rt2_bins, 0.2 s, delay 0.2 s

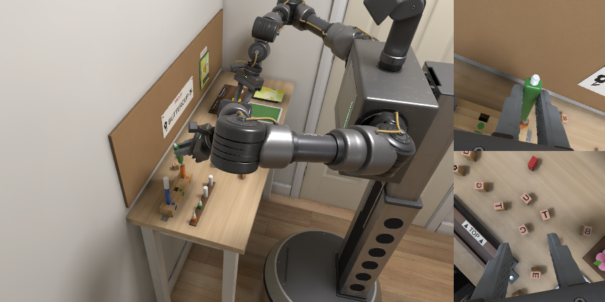R 481 -202 154, 24 29 -93, 77 -64 0, 40. L 616 160 191, 81 -14 -57, -3 -98 20, 16. Base. Camera 334 948 923, 12 -74 -66, -98 -19 3

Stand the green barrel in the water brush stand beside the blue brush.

0 128 128 128 128 128 128 162 128 133 104 133 126 127 234 128 128 128
